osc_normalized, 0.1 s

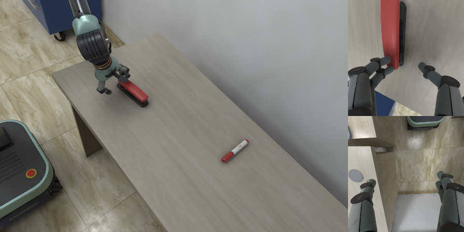R 543 -240 913, 0 0 -100, 0 100 0, 126, tips 0 -75 146, 12 74 147, -12 74 147. L 280 526 796, -4 32 -95, 16 -93 -32, 55, tips 0 35 145, 12 -40 145, -12 -34 146. Camera 803 209 1504, -34 47 -81, 64 75 17

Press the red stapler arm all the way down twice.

[0.000, 0.000, 0.000, 0.000, 0.000, 0.000, -1.00, 0.000, 0.000, 0.000, 0.000, 0.000, 0.000, 0.000, 0.000, 0.000, 0.000, 0.000, 0.000, 0.000, 0.000, 0.000, 0.17, 0.000, 0.000, 0.000, 0.000, 0.000, 0.000, 0.000, 0.000, 0.000]
